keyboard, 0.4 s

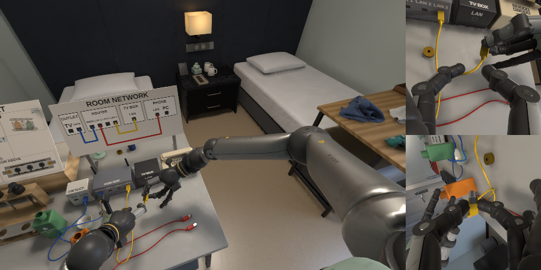R -202 641 371, -80 50 -33, 48 87 14, 8, tips 0 -14 145, 23 78 145, 0 12 146, -23 78 145. L -232 614 302, 5 65 76, 94 -28 18, 21, tips 0 20 145, 23 -103 129, 0 -19 147, -23 -102 129. Base. Camera 1541, 0 68 74, 100 0 0

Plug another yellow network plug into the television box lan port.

R> a15 f5 s8 i4 q7 j10 x8 thumb 0 -3 1 middle 0 4 2 L> d4 f6 w4 i1 e1
